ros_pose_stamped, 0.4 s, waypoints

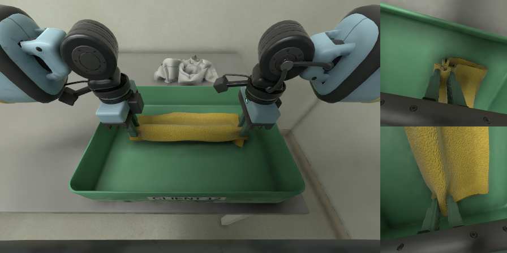R 464 -146 62, 1 1 -100, 100 0 1, 14. L 464 152 62, 0 -1 -100, 100 0 0, 14. Base. Head 0 52. Camera 228 0 373, 62 0 -78, 0 -100 0
right_pose: {position: {x: 0.4639, y: -0.1459, z: 0.0616}, orientation: {x: -0.707, y: -0.707, z: -0.005, w: 0.000}}
right_gripper: {position: 0.0138}
left_pose: {position: {x: 0.4636, y: 0.1523, z: 0.0625}, orientation: {x: 0.705, y: 0.709, z: -0.003, w: 0.001}}
left_gripper: {position: 0.0137}
base: {forward: 0.0000, left: 0.0000, turn_left: 0.000}
head: {pan: -0.002, tilt: 0.900}

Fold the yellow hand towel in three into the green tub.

right_pose: {position: {x: 0.4825, y: -0.1460, z: 0.0635}, orientation: {x: -0.708, y: -0.707, z: -0.005, w: 0.000}}
right_gripper: {position: 0.0074}
left_pose: {position: {x: 0.4824, y: 0.1529, z: 0.0644}, orientation: {x: 0.706, y: 0.709, z: -0.002, w: 0.000}}
left_gripper: {position: 0.0071}
base: {forward: 0.0000, left: 0.0002, turn_left: 0.000}
head: {pan: -0.003, tilt: 0.900}
